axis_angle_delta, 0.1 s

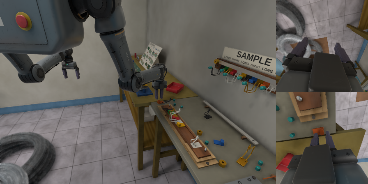R 443 -457 867, -10 -4 -99, -40 92 0, 26. L 505 238 956, 0 0 -100, 0 -100 0, 94. Base. Camera -493 -440 1387, 88 13 -46, 15 -99 0

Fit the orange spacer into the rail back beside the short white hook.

right position: 0.0 0.0 -0.7
base: 0.0 0.0 0.0
